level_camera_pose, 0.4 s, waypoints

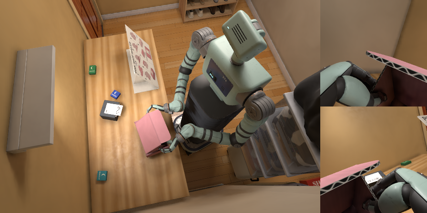R -102 1177 416, -68 39 -62, -72 -18 67, 0, tips 14 32 104, 18 47 106, 4 43 105. L -22 1179 212, -92 39 -2, 7 19 98, 2, tips 18 -32 104, 19 -48 106, 4 -45 105. Base. Camera 1300, -2 93 38, 100 2 0
R474794354432539438428482567000t500500500i500500500m500500500 L495795303408539498507519598002t500500500i500500500m500500500 B500500500

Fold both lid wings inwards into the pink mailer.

R474795354433539437428482566001t496504498i500494498m500499500 L494795303408539499507519598021t496509500i499490498m500489500
